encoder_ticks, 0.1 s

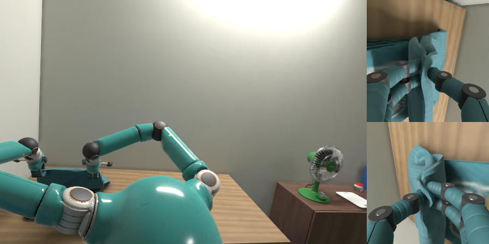R joints 150 22 -99 91 80 -89 -63, 543 81 163, 66 -23 -71, -68 22 -70, 0, tips 0 -9 145, 12 7 146, -12 8 146. L joints 128 98 -94 112 -95 43 29, 620 297 166, 67 -24 -71, 67 -23 71, 3, tips 0 7 145, 12 -14 146, -12 -13 146. Torso joints 355. Base. Camera -560 343 669, 82 -54 -18, -53 -84 14
3755,2303,926,3086,2963,1041,1332,0,0,-9,145,12,7,146,-12,8,146,3501,3168,979,3323,971,2542,2383,3,0,7,145,12,-14,146,-12,-13,146,355,0,0,2048

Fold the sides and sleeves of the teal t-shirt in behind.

3743,2298,938,3098,2978,1041,1348,0,0,14,133,12,-9,138,-12,-7,139,3493,3181,977,3342,979,2562,2376,0,0,-14,133,12,3,139,-12,4,139,355,0,0,2048
